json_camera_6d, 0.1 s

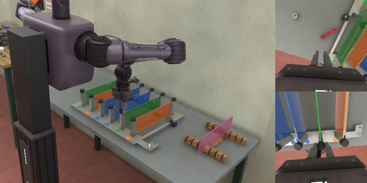R -80 94 1528, -5 90 43, 72 33 -60, 26. L -366 -130 1848, -6 90 44, 87 26 -41, 16. Base. Camera 891, 6 -90 -44
{"right": {"position": [-0.080, 0.094, 1.528], "rotation": [0.689, -0.282, 0.668, 0.723, 0.335, -0.604], "gripper": 0.026}, "left": {"position": [-0.366, -0.130, 1.848], "rotation": [0.481, -0.360, 0.799, 0.875, 0.257, -0.411], "gripper": 0.016}, "base": [0.000, 0.000, 0.000]}

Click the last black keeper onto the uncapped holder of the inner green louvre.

{"right": {"position": [-0.082, 0.099, 1.530], "rotation": [0.689, -0.281, 0.668, 0.723, 0.336, -0.604], "gripper": 0.000}, "left": {"position": [-0.366, -0.130, 1.848], "rotation": [0.481, -0.361, 0.799, 0.875, 0.257, -0.410], "gripper": 0.016}, "base": [0.000, 0.000, 0.000]}
